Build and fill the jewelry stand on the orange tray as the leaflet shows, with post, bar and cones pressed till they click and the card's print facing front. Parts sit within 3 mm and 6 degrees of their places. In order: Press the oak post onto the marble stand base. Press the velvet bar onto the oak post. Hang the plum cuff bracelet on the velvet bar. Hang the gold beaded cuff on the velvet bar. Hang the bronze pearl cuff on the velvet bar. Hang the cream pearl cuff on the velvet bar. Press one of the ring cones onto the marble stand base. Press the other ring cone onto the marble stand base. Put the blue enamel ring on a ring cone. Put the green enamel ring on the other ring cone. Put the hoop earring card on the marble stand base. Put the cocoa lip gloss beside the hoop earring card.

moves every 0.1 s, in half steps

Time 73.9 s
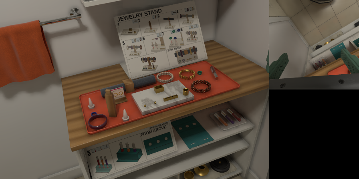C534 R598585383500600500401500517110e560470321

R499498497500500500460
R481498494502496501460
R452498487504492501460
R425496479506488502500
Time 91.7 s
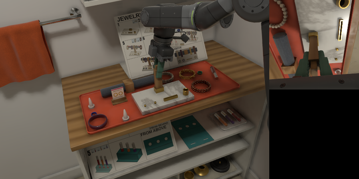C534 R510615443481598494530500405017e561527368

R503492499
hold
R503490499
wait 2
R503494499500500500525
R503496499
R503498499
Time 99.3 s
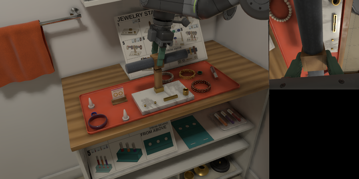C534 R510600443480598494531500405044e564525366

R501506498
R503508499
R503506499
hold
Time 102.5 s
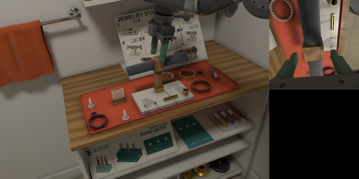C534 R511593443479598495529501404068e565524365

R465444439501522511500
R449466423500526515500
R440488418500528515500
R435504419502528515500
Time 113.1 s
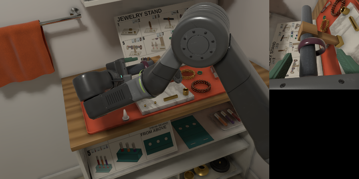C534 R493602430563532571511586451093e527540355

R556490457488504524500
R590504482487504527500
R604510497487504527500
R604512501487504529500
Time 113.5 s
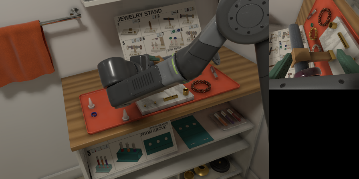C534 R512603426556551566493582443093e545528349

R602512503485504529500
R602510501485504529500
R602510501487504529500
R602510501487504527500
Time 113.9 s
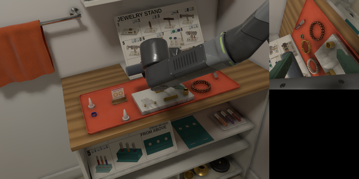C534 R532605426546567559475573436093e567519344

R601510500487504527500
R601510500487504529500
R602508503487504529500
R601508505487504527500
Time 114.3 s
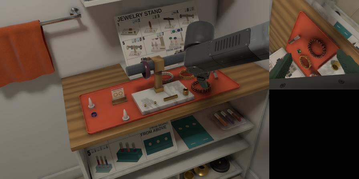C534 R558608426528582549457557430093e586515334

R596512515487504527500
R582514532487504527500
R546516561485504527500
R507520584485504527500
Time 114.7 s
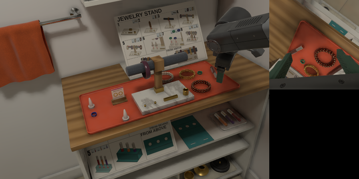C534 R572611433513590541445541427093e589515333

R472522594487504527500
R450518591487504527500
R441516586487504527500
R440516584487504527500
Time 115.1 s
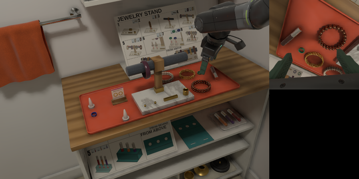C534 R561616456491595530436517425093e581518354

R443516581487504527500
R447520574490502526500
R460526554494502519500
R471530533496502511500
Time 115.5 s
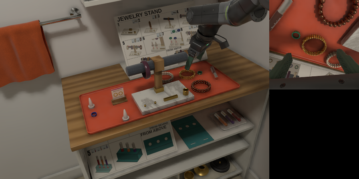C534 R551621471476594523433501426093e576525373

R486518512
R497504501
hold
hold
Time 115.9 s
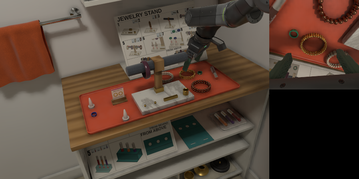C534 R550623472475594523433500426093e575527376

R494518505
R488540511
R488548513
R488546511
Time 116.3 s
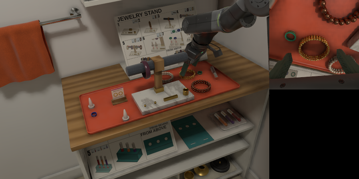C534 R547630474475594523432500426093e573530381

R489538507
R492526504
R497512501
hold
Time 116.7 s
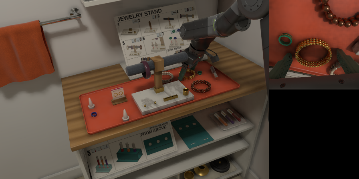C534 R546637476475594523433500426093e571532384

hold
hold
hold
R503498499500500500471
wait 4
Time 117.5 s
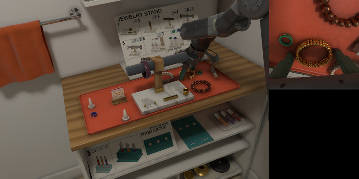C534 R546637476475594523433500426076e571532384

hold
R501498498
hold
R501498498500500500492
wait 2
R499476496496500507500
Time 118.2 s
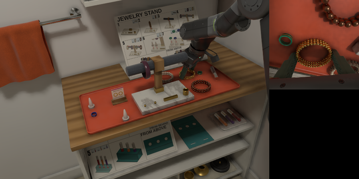C534 R546636476475594522433499426071e571532384

R499456496491504514500
R498452493487506521500
R497458491483508526500
R497460491481508528500
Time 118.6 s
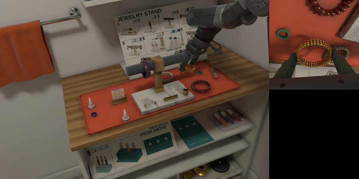C534 R545627475460591514430480431071e575531383

R497460491480508529500
R496460492482508530500
R496460492482508530500
R497460491480508529500
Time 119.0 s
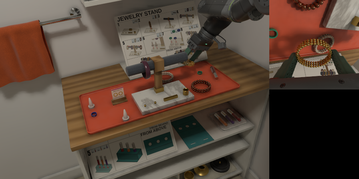C534 R544619473443582506433458439071e580531385

R497458491480508529500
R497458491480508529500
R499458491481508528500
R499460489481510528500
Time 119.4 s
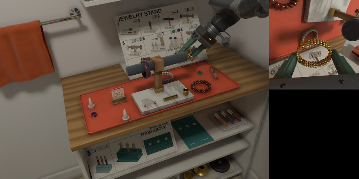C534 R543609472425566499442434453071e585531386

R500458487482510530500
R500460485482508530500
R502462482480508529500
R505466478480508529500
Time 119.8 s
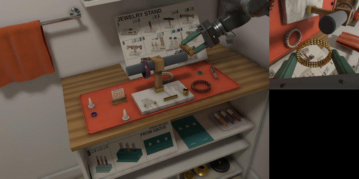C534 R543601468412547496456416467071e589531386

R506470473482508530500
R508480469483508528500
R508490467481508528500
R508500467480508529500
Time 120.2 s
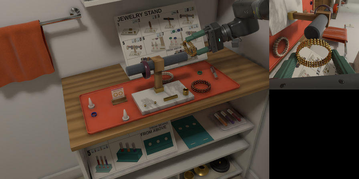C534 R544597463404529497472406480071e593530384

R510506469480508529500
R508512473481508528500
R505516478483508526500
R491512482487506521500
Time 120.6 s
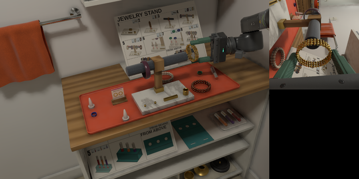C534 R546600457400507501493400495071e596532387

R483508486491504514500
R487504489495502509500
R494502494
hold
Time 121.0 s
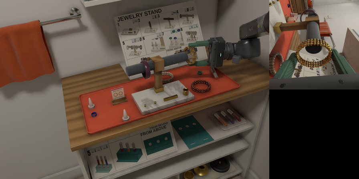C534 R543601455400500503500400500071e596533388

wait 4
R499498497
hold
hold
hold
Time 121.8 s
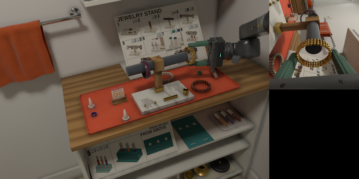C534 R543601455400500503500400500071e596533388

R480498491
R461498484
R452500481
R449500482
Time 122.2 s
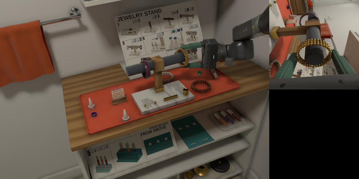C534 R534601452400500503500400500071e593532387

R449500482
R451500482
R455502484500502500500
R461504484
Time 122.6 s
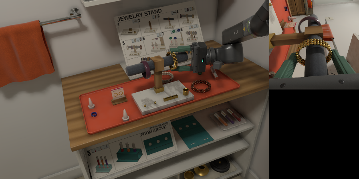C534 R523602449400500504500400500071e588531385

R476508488
R491510495
R499508497
hold
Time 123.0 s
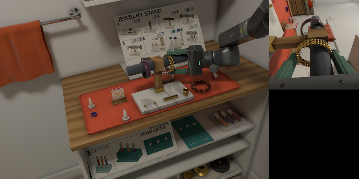C534 R521604448400500504500400500071e586531386

R501500498
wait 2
R503498499
R503496499
R503496497
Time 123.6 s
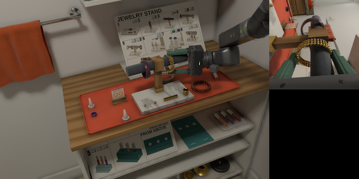C534 R521604448400500504500400500071e586531386

R503496497
R503498499
R501500498
hold
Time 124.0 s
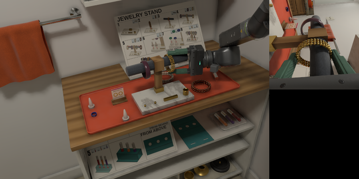C534 R522604448400500504500400500071e586531386

R501500498
hold
hold
R501498498500500500522
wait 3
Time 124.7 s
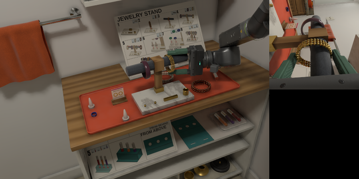C534 R521604448400500504500400500086e586531386

hold
hold
hold
hold
R535498496
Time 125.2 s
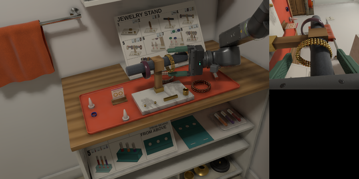C534 R521604448400500504500400500093e586531386

R566500496501500498500
R576500497502500492500
R566502496505498485500
R548502494508498475500
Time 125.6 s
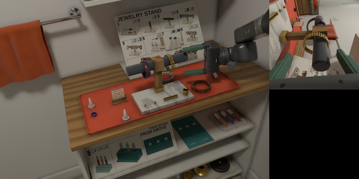C534 R536605448400506503494400498093e593530384

R531506495510500468500
R524504497511500466500
R524504497511498464500
R525504495511498464500
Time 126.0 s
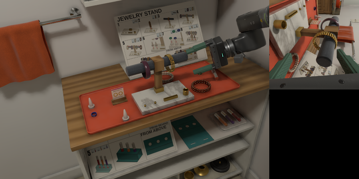C534 R544606447406534504465407490093e592525374

R525502493511500464500
R523500493511500464500
R522496490511500466500
R521494488511500466500
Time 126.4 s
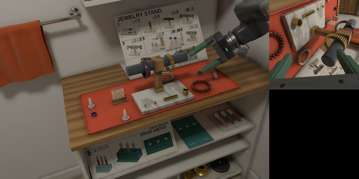C534 R549606445419558508442420483093e590521364

R519494485511498464500
R517500485511498464500
R515508486511500464500
R512516489511500464500
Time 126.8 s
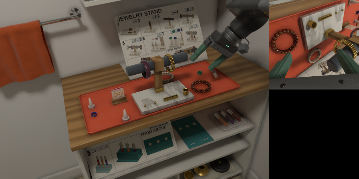C534 R552607443435575512425438477093e588518353

R511522493511500464500
R509526499509500465500
R508526500511500466500
R508526500511498464500
